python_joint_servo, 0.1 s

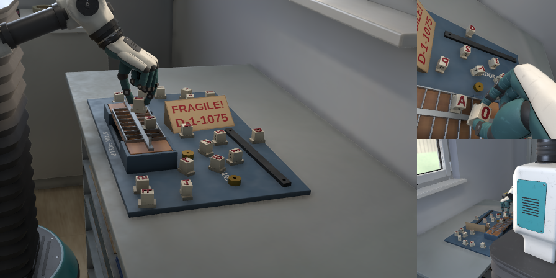R joints 6 41 109 28 -75 23, 469 -421 135, 0 -1 -100, 98 -19 0, 10, tips 15 28 124, 16 61 125, 7 45 62, -10 43 56, -22 42 51. Torso joints 412. Base. Camera 427 -1546 548, 16 90 -41, 99 -15 5
arm.servo_j([0.096, 0.708, 1.904, 0.489, -1.312, 0.405])
arm.gripper.move(0.010)
arm.move_thumb(0.015, 0.028, 0.124)
arm.move_index(0.016, 0.061, 0.125)
arm.move_middle(0.007, 0.045, 0.062)
arm.move_ring(-0.010, 0.043, 0.056)
arm.move_little(-0.022, 0.042, 0.051)
torso.move(0.412)
base.move(0.000, 0.000, 0.000)

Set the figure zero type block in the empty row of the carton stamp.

arm.servo_j([0.027, 0.684, 2.035, 0.568, -1.324, 0.270])
arm.gripper.move(0.000)
arm.move_thumb(0.017, 0.042, 0.120)
arm.move_index(0.018, 0.048, 0.121)
arm.move_ring(-0.010, 0.044, 0.056)
